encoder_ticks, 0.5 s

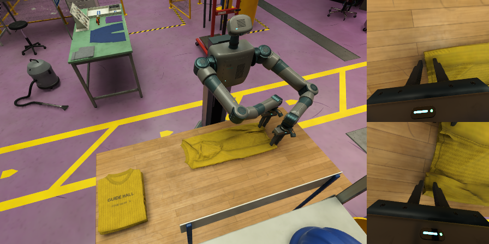R joints 72 -11 -100 94 -106 93 104, 405 167 21, 1 -14 -99, 4 -99 14, 33. L joints 61 37 -75 102 -109 84 63, 584 159 21, 0 -14 -99, 4 -99 14, 36. Torso joints 735. Base. Camera 1206 -677 1248, -64 16 -75, 29 96 -4
2869,1927,915,3113,836,3107,3234,33,2742,2472,1198,3206,804,3008,2766,36,735,0,0,2048

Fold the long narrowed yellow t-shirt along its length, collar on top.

2863,1926,908,3108,831,3102,3227,33,2737,2470,1195,3202,796,3003,2768,36,735,0,0,2048
